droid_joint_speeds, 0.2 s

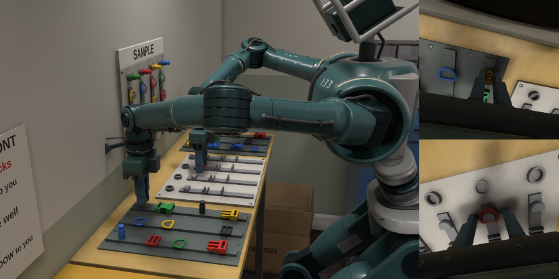R joints 105 16 -115 91 -75 70 -111, 462 -39 17, 0 0 -100, 1 -100 0, 47. L joints 105 36 -117 80 -74 75 -141, 545 231 29, 0 0 -100, 0 -100 0, 15. Torso joints 280. Base. Camera 170 1119 503, 21 -92 -32, -98 -22 -1

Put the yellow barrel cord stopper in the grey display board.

[0.00, 0.00, 0.00, 0.00, 0.00, 0.00, 0.00, 0.57, 0.00, 0.00, 0.00, 0.00, 0.00, 0.00, 0.00, 0.95, 0.000, 0.000, 0.000, 0.00]
